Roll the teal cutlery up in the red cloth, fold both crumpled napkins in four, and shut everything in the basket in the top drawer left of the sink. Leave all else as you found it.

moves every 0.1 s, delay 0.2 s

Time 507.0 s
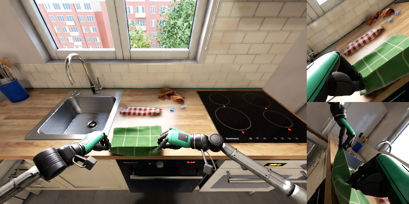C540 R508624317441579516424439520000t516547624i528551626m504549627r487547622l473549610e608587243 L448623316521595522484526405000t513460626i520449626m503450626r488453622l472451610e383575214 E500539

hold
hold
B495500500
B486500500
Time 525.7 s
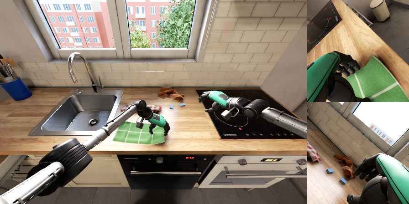C540 R567602363479588543462452579042t515518624i521576625m504575626r487576621l472577609e623560249 L507643350501600501400501504062t515492624i521415626m504415625r488414622l472412609e440585284 E500539

hold
L499504500500500502500t500501500
Lt500501500
L499505500500500501500i499500500
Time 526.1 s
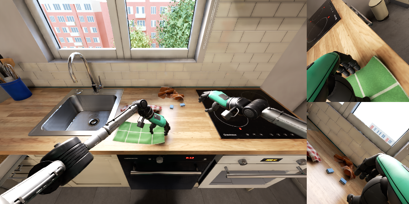C540 R567602363479588543462452579042t515518624i521576625m504575626r487576621l472577609e623560249 L508643350499600500400499504061t515491624i521415626m504415625r488414622l472412609e441585284 E500539

hold
L499504500
hold
hold
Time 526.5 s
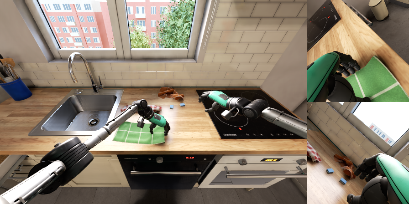C540 R567602363479588543462452579042t515518624i521576625m504575626r487576621l472577609e623560249 L508643351499600500400499504062t515492624i521415625m504415625r488414622l472412609e441585285 E500539

Lt500495500i500505500m500505500r500504500l500505500
L498504500
L497504500t500495500r500504500l500504500
L496504500t500496500i500505500m500505500r500505500l500504500
L495504499t500496500m500505500r499505499l500504500
L495504499t500496500m500505500r499505499l500504500
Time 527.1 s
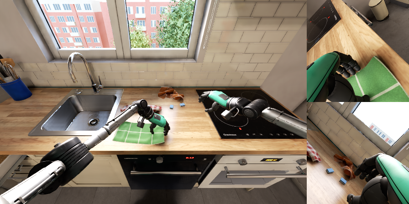C540 R567602363479588543462452579042t515518624i521576625m504575626r487576621l472577609e623560249 L507643351499600500400499504055t515487624i521416625m504419625r488418622l472417609e441585284 E500539

L495504500t500496500m500505500r500505500l500504500
L496504500t500496500m500505500r500505500l500504500
L496504500t500496500m500505500r500505500l500504500
L495505500t500496500i500501500m500505500r500505500l500504500
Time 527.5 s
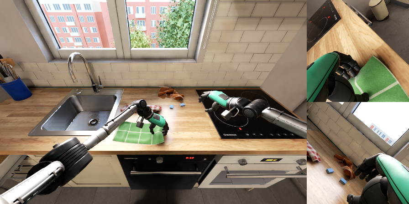C540 R567602363479588543462452579042t515518624i521576625m504575626r487576621l472577609e623560249 L507643350499600500400499504047t515483624i521416625m504425625r487424621l472422609e440585284 E500539

Lt500496500m500505500r500505500l500505500
L495504500t500496500i500501500m500505500r500505500l500505500
L495504500t500496500i500501500m500505500r500505500l500505500
Lt500496500i500501500m500505500r500505500l500505500
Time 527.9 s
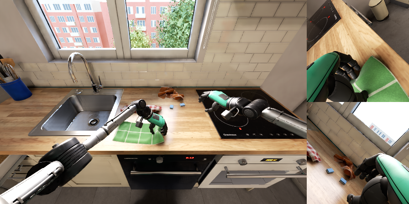C540 R567602363479588543462452579042t515518624i521576625m504575626r487576621l472577609e623560249 L506643351499600500400499504040t515478624i521414625m504431625r487431621l472428609e440585284 E500539

L496505499t500496500i500501500m500505500r500505500l500506500
L496505499t500496500m500505500r500505500l500506500
L496504500t500496500m500505500r500505500l500506500
L496504500t500495500i500502500m500505500r500505500l501506500
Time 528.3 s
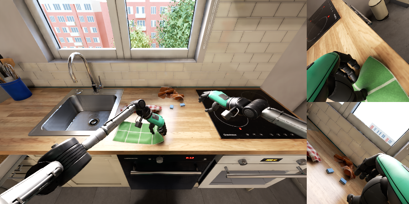C540 R567602363479588543462452579042t515518624i521576625m504575626r487576621l472577609e623560249 L505643351498600500400498504035t515474624i521412625m504437625r487437621l472434609e439585284 E500539

L496504500t500495500m500505500r500505500l501506500
Lt500495500m500505500r500505500l500506500
L497505500t500495500m500505500r500505500l500506500
L498504499t500495500m500505500r500505500l500506500
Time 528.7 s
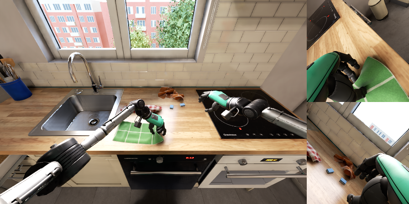C540 R567602363479588543462452579042t515518624i521576625m504575626r487576621l472577609e623560249 L504643351498600500400498504027t515470625i521411625m504444625r487443622l473442609e439585284 E500539

Lt500494500m500505500r500505500l500505500
Lt500494500m500505500r500505500
Lt500493499
Lt501492498i500505501m500502499r500488500l500490500
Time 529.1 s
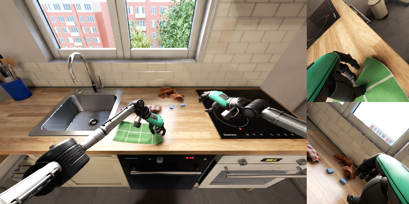C540 R567602363479588543462452579042t515518624i521576625m504575626r487576621l472577609e623560249 L503643351498600501400498504020t515466625i521412625m504449626r487449622l472449610e438585284 E500539

Lt502484494i500510500m500505497l500487500
L499504500t503476490i500514499m500507496
Lt502478491i500514499
Lt500484493m501508496
